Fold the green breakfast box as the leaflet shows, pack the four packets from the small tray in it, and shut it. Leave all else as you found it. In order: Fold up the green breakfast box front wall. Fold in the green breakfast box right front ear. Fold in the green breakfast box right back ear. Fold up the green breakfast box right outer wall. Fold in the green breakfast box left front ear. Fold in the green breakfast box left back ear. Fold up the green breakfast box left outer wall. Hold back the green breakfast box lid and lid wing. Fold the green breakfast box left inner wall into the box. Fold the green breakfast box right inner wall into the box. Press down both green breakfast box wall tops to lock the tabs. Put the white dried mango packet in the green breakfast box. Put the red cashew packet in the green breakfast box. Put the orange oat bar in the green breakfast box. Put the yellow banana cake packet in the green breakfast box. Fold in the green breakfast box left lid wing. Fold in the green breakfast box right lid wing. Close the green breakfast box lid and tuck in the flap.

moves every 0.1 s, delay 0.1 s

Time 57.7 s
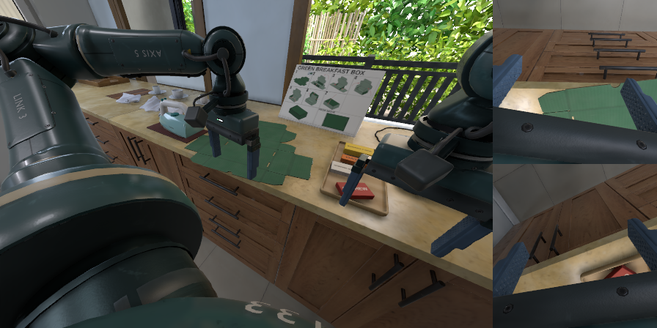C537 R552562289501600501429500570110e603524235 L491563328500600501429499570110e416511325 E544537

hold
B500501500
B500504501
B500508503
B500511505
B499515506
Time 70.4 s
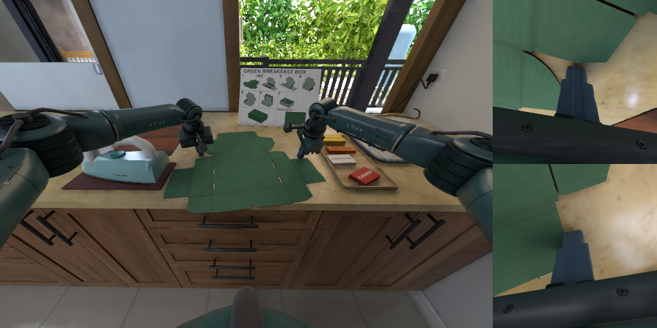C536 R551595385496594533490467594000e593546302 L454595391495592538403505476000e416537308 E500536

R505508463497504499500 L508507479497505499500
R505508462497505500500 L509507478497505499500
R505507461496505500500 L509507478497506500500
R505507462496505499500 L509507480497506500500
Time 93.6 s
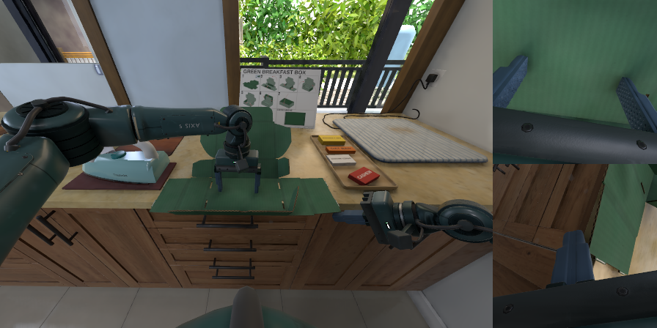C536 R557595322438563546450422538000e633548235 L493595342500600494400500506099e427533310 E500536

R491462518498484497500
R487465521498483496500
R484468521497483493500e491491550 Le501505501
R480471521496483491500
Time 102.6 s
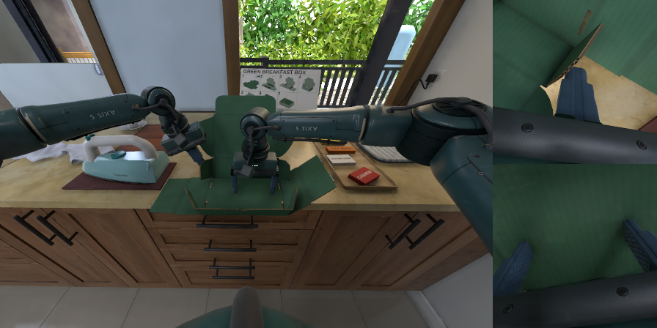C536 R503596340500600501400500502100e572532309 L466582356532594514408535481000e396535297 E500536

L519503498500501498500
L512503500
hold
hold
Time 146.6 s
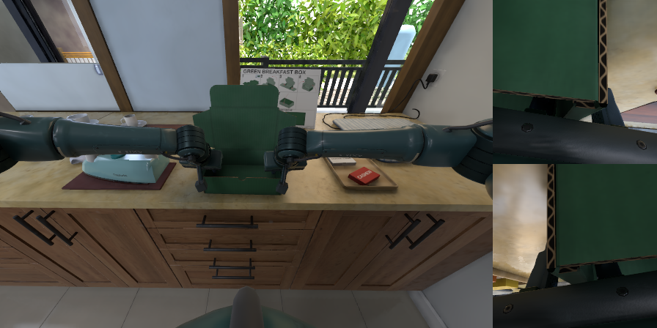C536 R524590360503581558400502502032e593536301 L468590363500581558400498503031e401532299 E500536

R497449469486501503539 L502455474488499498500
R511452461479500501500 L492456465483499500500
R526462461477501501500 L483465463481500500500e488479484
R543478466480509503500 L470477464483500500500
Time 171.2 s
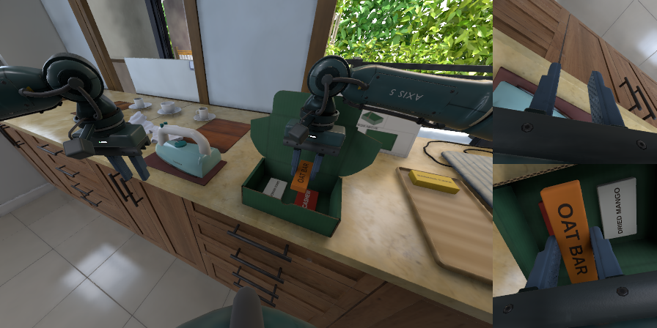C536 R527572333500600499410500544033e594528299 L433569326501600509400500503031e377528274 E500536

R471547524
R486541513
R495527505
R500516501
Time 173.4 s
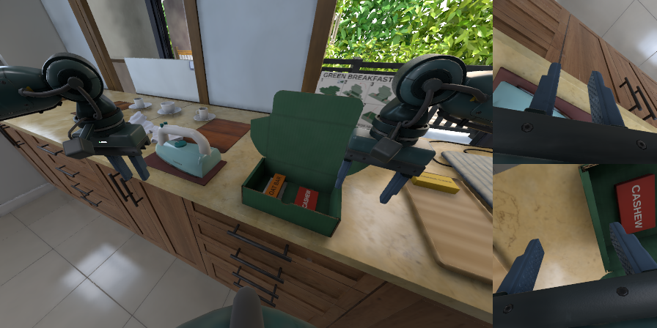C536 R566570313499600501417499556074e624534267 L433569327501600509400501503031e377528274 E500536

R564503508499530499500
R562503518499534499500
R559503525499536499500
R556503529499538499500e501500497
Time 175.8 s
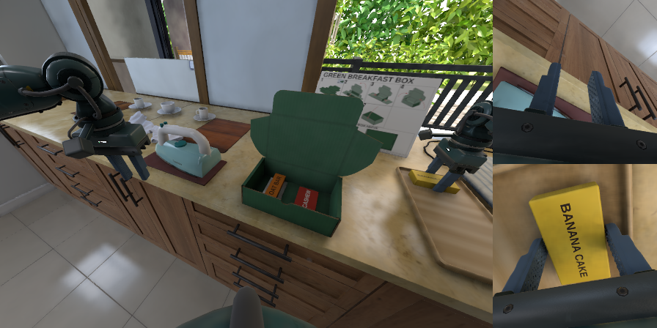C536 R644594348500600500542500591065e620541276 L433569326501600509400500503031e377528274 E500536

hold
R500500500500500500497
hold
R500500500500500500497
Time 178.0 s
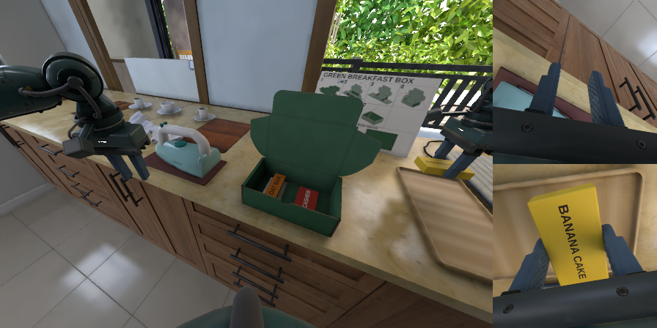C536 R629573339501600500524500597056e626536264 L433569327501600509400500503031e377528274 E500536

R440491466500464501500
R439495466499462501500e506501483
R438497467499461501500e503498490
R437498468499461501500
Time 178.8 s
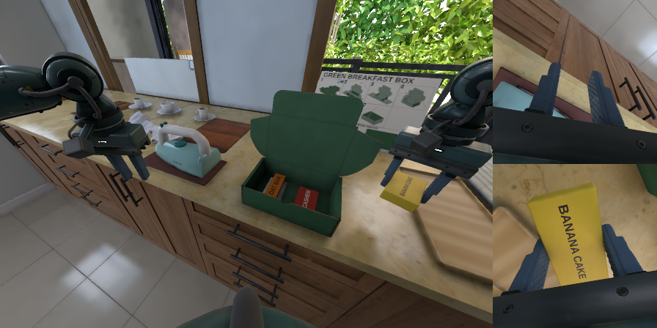C536 R576570313501600500425500566056e626534263 L433569327501600509400500503031e377528274 E500536

R434498512499480501500e469478549
R438500528499489501500e461481553
R443505538500495501500e456487551
R456520536
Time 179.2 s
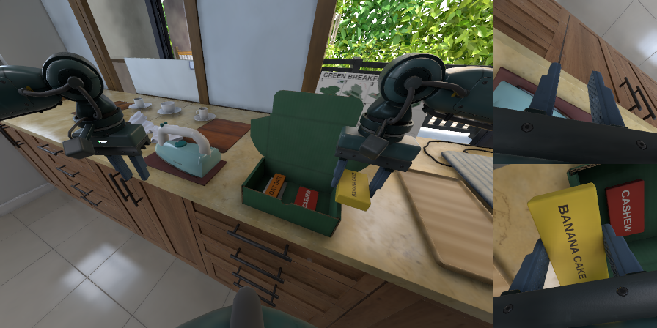C536 R549570320501600500411501545056e611526284 L433569326501600509400500503031e377528274 E500536

R475543526
R491549514
R498536506
R499520502
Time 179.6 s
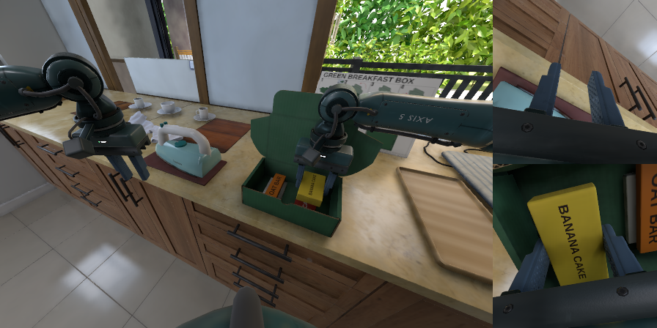C536 R540586329500600500410500544056e605533291 L433569326501600509400500503031e377528273 E500536

R499512500500500500500
R500507500500500500515
R500503500
hold
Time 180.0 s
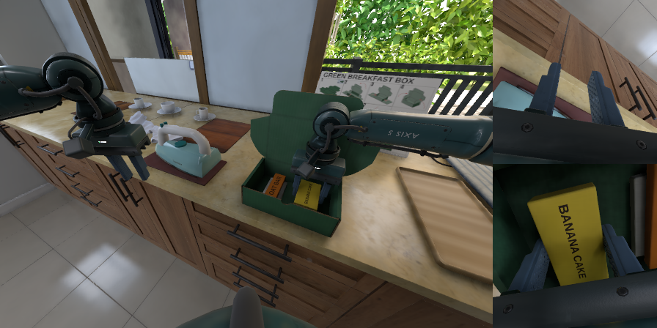C536 R540590329500600500410500544065e606534291 L433569326501600509400500503031e377528274 E500536

hold
hold
hold
R499479499
R498458497e497479497
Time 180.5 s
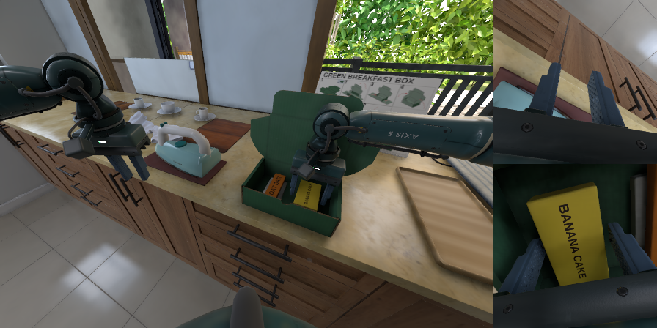C536 R540587329500600500410500544071e606533291 L433569326501600509400500503031e377528273 E500536

R494451490e496475496
R492457485e496479496
R495475489
R498491496
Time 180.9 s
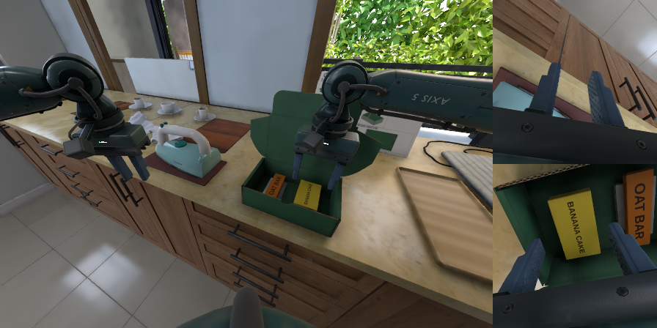C536 R538570325500600501410500544071e604525290 L433569327501600509400500503031e377528274 E500536

hold
hold
B500501499
B499503492
B497508478
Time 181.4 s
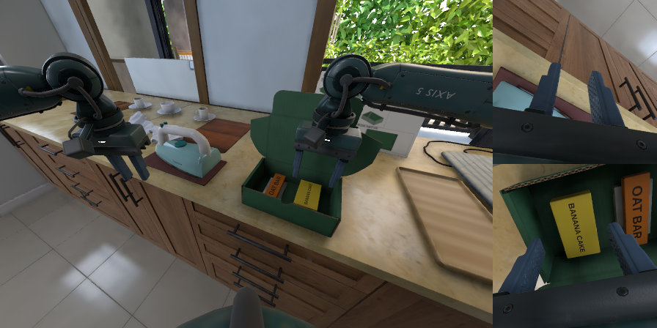C536 R537570324500600500410500544071e604525289 L433569327501600509400500503031e377528274 E500536

B495514462
B494519448
B493523438
B493526431
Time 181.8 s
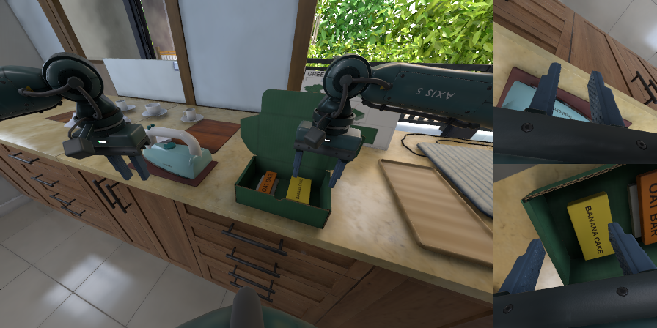C536 R537570324500600500410500544071e605525287 L433569327501600509400500503031e377528276 E500536

B493527429
B493526430
B493524435
B493521444
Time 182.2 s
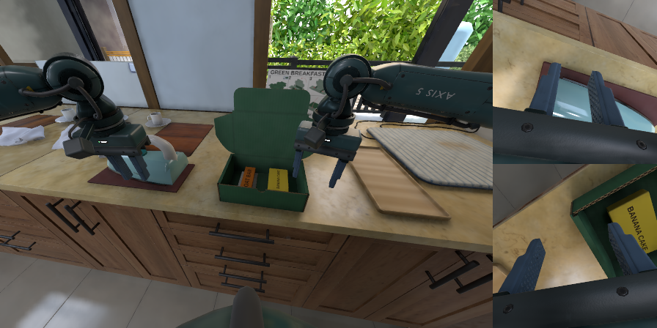C536 R537570324500600500410500544071e605525287 L433569327501600509400500503031e377528276 E500536

B495516456
B497510471
B499505486
hold
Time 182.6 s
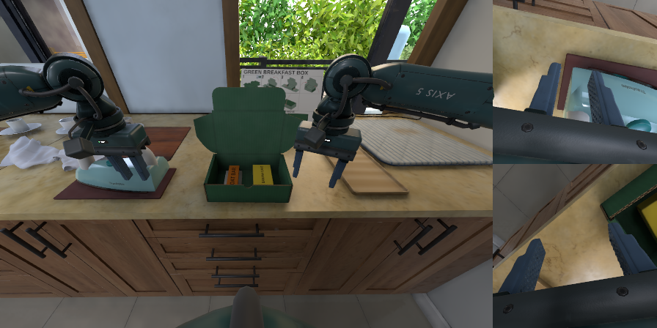C536 R537570324500600500410500544071e604525289 L433569327501600509400500503031e377528274 E500536

hold
hold
hold
hold
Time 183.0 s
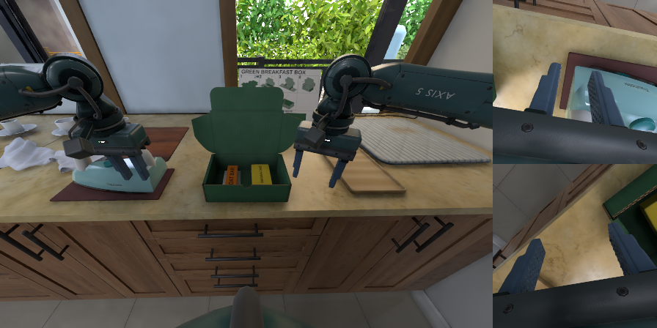C536 R537570324500600500410500544071e604525290 L433569326501600509400500503031e377528274 E500536

R508493522505511507467 L511496513501485494506
R516486543510523513500 L522491526502469489500
R519484552508529516500 L527489532502463487500
R515484550503530517500 L525490531501463486500
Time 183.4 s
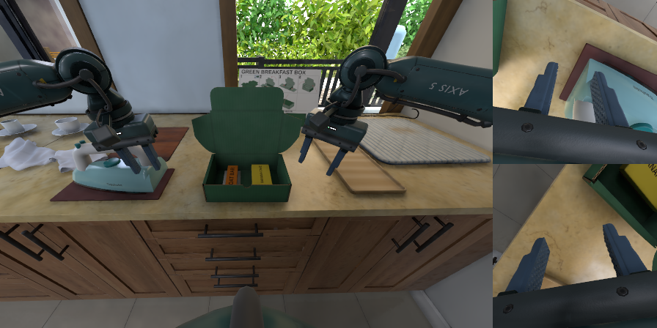C536 R542565339486598511427482566051e608527287 L440566335510599513406513468037e380526279 E500536

R509486546496530517500 L522490532499463486500e514492514
R505489541490529517500 L520489533496464486500e517491516
R502492535485527517500 L516490533492465485500e517495517
R500492531482526517500 L512491533488467484500
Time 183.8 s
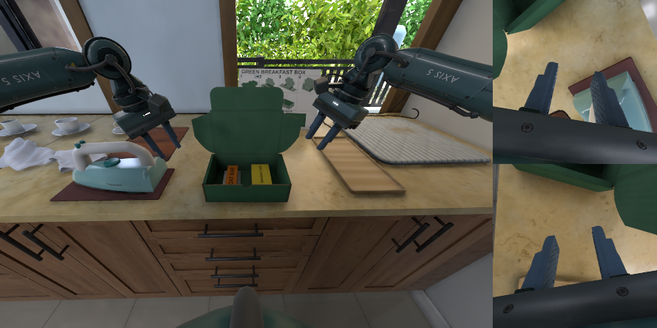C536 R545560357466594509467480592038e604529291 L449562349523596515441526424037e388523286 E500536

R499493530480525517500 L507491533484469483500
R499494528482523516500 L504492533481471482500
R500496518489514510500 L502493532479473481500
R500498506496505504500 L501493530480475482500
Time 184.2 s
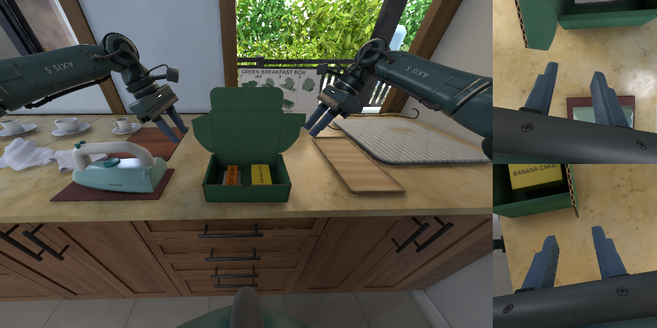C536 R545557367447585499499501600038e596531298 L452558363545589502485510402037e397526295 E500536

L500495518488484489500
hold
hold
L499500501
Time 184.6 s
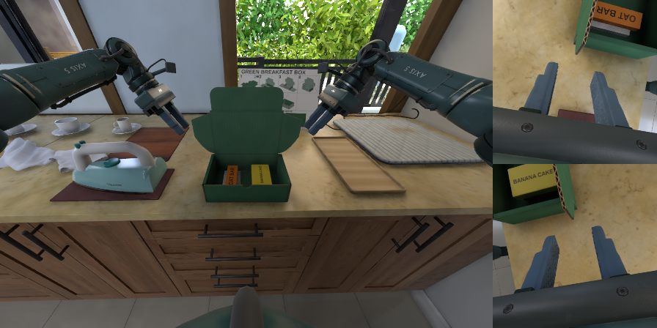C536 R545557368447585499500501600038e596531298 L452557368553585499500499400037e401527298 E500536

hold
L500500500
R498500500500500500494 L502501499500500500494
R490504500 L510504501
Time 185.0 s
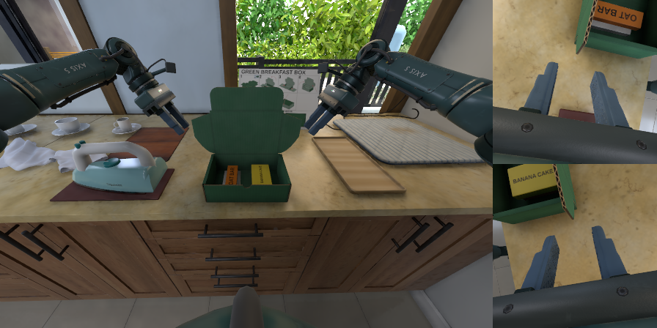C536 R545557368447585499500501600037e596531298 L452557368553585500500500400037e401527298 E500536

R481509500500500500481 L518509502499500500480
R477511500 L522511501
R479510500500500500487 L520510500500500500472
R486508500 L515507500
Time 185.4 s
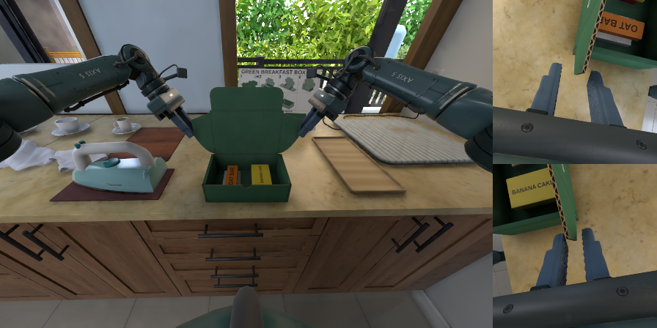C536 R536561367447585499500501600010e593533300 L460561368553585499500499400021e404529300 E500536

R492505500500500500490 L509505500500500500479
hold
hold
hold
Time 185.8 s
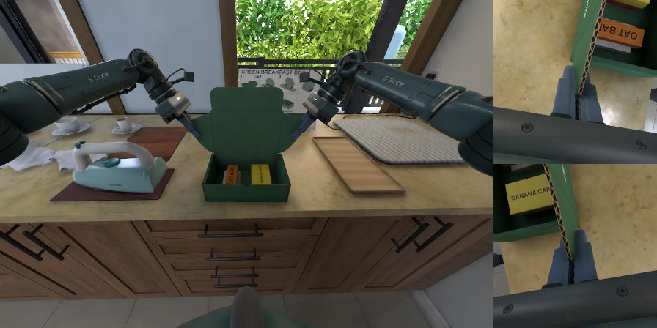C536 R534563368447585499500501600002e593533300 L462562368553585499500499400002e405529301 E500536

R498500499500502500500e502496498 L501500500500498500500
R498500496500512500500 L501501496501488500500e485494490
R497500492501523500500 L502500492502477500500e473490480
R496500489501531500500 L503500489502469500500e471488476
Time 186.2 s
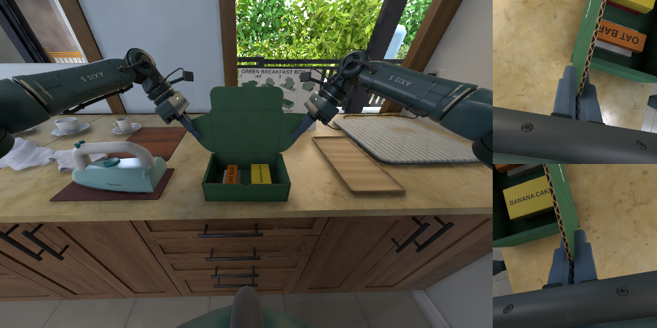C536 R534562366448585509518500598002e599531296 L462562367552585509517500401002e399527297 E500536

R494500489500535500500 L505500489501465500500e478485478
R493500489499538500500 L506500490500462500500e486480480
R492500489499539499500 L507500490500461500500e495475484
R491500490500539500500 L508500491501460500500
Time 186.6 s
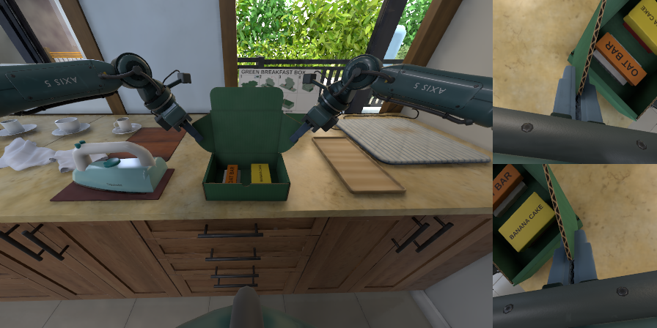C536 R532563361460584536567500575002e606525288 L465562362540585535566500425002e392519288 E500536

R491501491501540500500 L508500492502460500500
R491502492503538500500 L508501492504462500500
R492502492505536501500 L507502492506464499500
R493504492508532502500 L506503493510468498500
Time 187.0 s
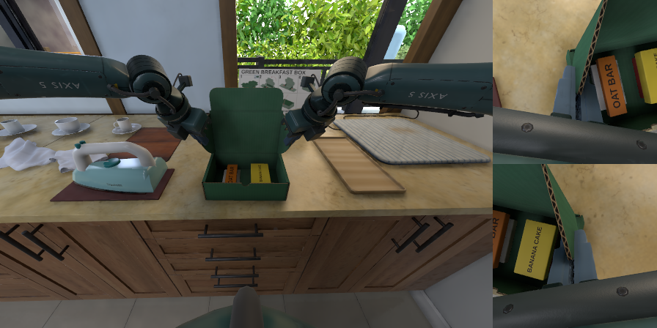C536 R527563357484581557596499529002e601515288 L469563358516582556596501471002e399507286 E500536

R495506492512528503500 L505505493513472498500
R498508492515522503500 L502508492517478498500
R500510491519516502500 L500510491520484498500e518492504
R503513491522509501500 L497512491523492499500e513499507
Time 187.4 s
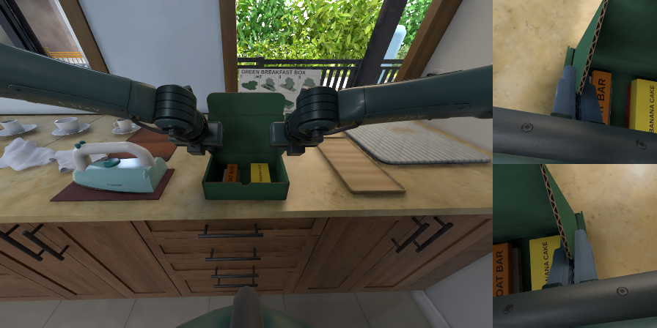C536 R524566354500565576600501499002e594512291 L472566354501565576600499500002e407501287 E500536

R506514491523503500500 L495513492524497501500e509508512
R507514493522500498500 L493513493522500502500e507514515
R507513494518499498500 L493512495519501503500e507515515
R506508497511500499500 L494507498511499502500
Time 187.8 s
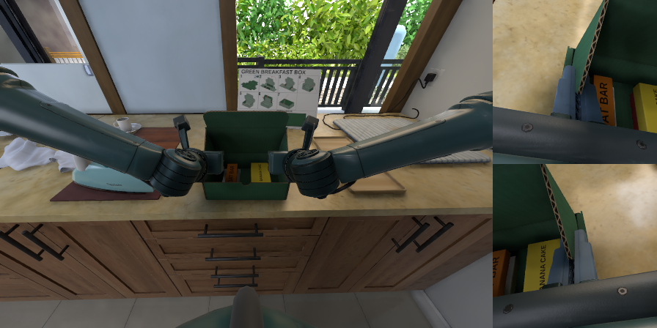C536 R525571350498537593600499503002e593517294 L472571351503537593600501496002e410506293 E500536

L495503500504497500500
hold
hold
L495501501500497500520
hold
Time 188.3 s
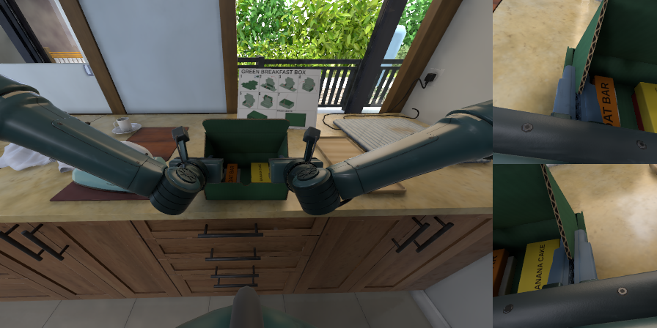C536 R525572350497534594600499503002e593518295 L472571350503534594600501496002e411507294 E500536

hold
L497500501
hold
hold
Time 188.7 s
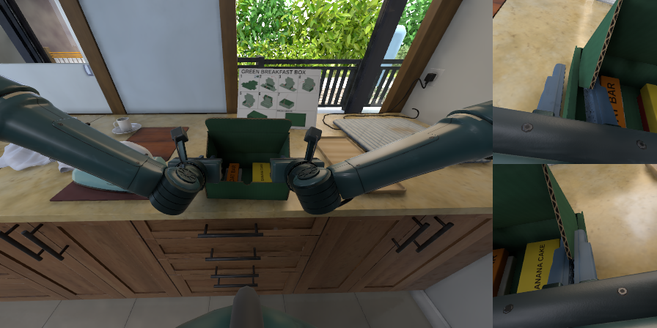C536 R526572350499534594600499501002e593518295 L471571351501534594600501498022e411507294 E500536

L500500499499500500500
L501501489493499500500
L502501477486499499500
L502500469480499499500e492483482
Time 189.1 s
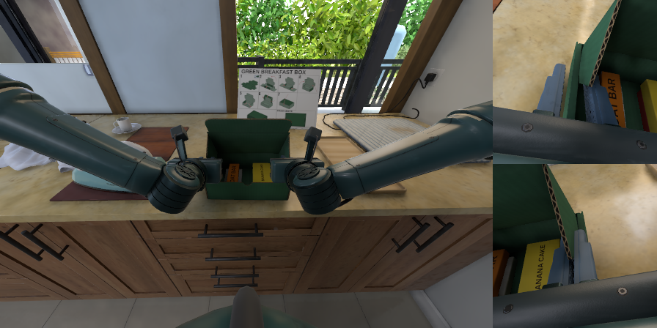C536 R526572350499534594600499501002e593518295 L471572346501544590600500499022e409505291 E500536

L498501468477499500500e489482478
L489499476478500500500e479488475
L478495487479500500500
L469483499478502502500
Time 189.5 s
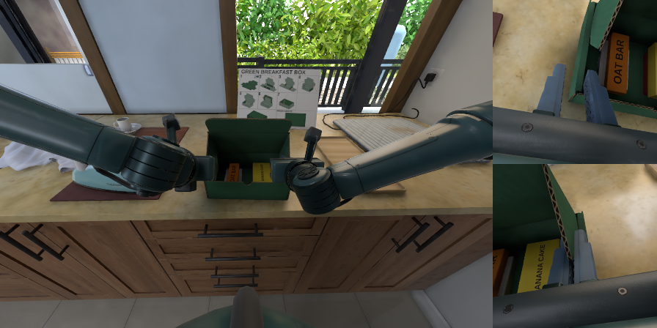C536 R526572350499534594600499501002e593518295 L466571336500570572600500499022e401500281 E500536

L466472506476505503538e464510473
L473465510476513506500e473519489
L483462512478523510500e492512503
L493461513481530512500
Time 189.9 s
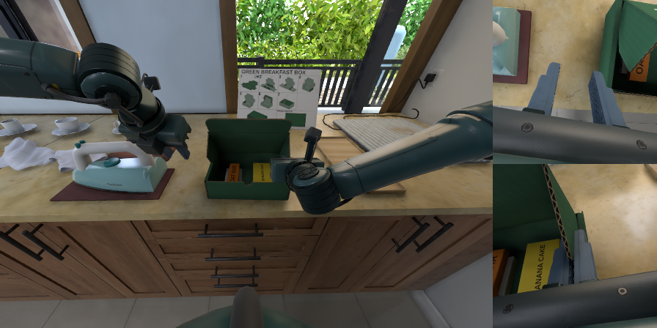C536 R526572350500534594600499501002e593518295 L455556339503590544598507479042e390505275 E500536

L501459514483535512500
L507462515484538512500
L512466514486540512500
L519472513488541510500
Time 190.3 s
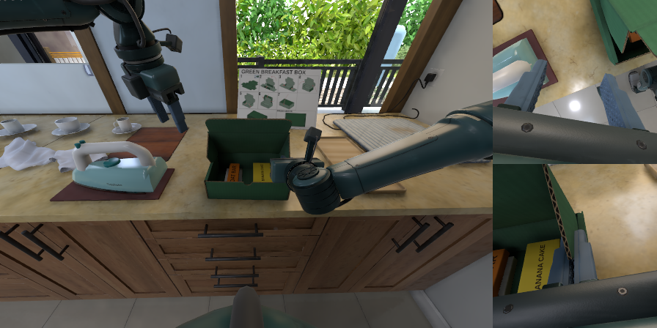C536 R526572350500534594600498501002e593518295 L457540345504598519570511429060e402502284 E500536

L527479511490541508500
L536487510491541506500
L548494508493539504500e555501522
L557500506495532503500e559502518
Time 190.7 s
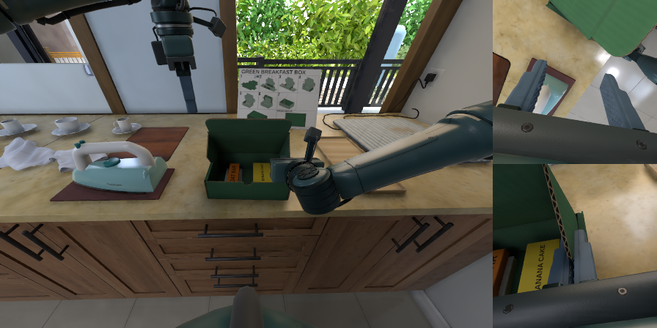C536 R526572350500534594600498501002e593518295 L473533349501600503516503401060e424502295 E500536

L563505503497519502500e559505513
L556508501499507500500e549506508
L531506500
hold
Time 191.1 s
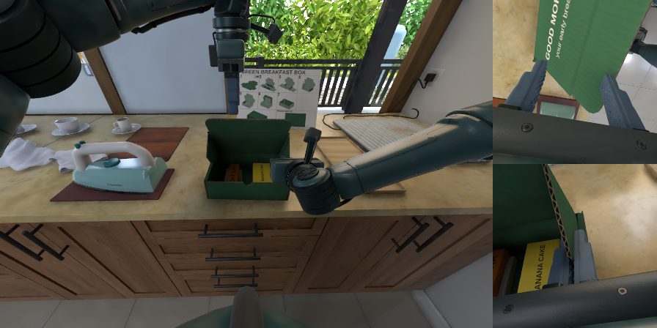C536 R526572350499534594600499501002e593518295 L494536349500600500499500400060e444504299 E500536

hold
hold
hold
L508506503500501500500
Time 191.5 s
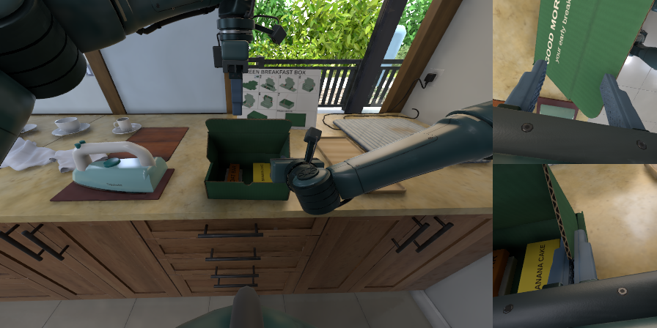C536 R526572350500534594600499501002e593518295 L494536349500600500499500400060e443504299 E500536

L514513504500502500500
L515519500498502500500
L510520495497501500500
L505522491495500500500
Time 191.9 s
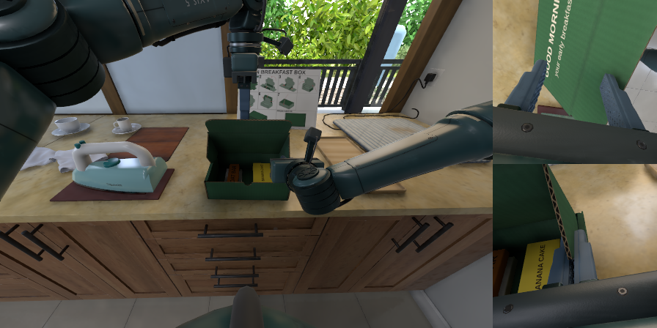C536 R526572350499534594600499501002e593519295 L499542349500600498497498400060e447507301 E500536

L502524490493500500500
L501527495489500500500
L501527500486500501500
L501526507486500501500
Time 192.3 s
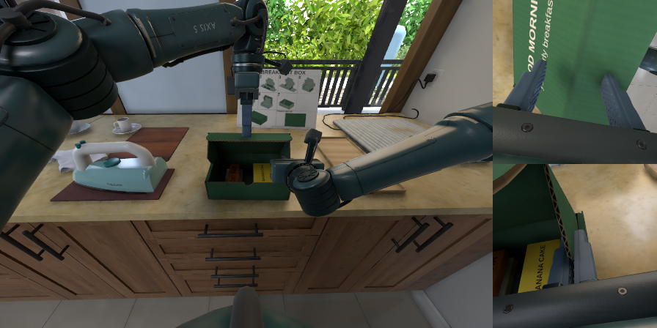C536 R526572350500534594600499501002e593519296 L499551347499598481496481402061e449514304 E500536

L501524511489500500500
L501516509494499500500
hold
hold
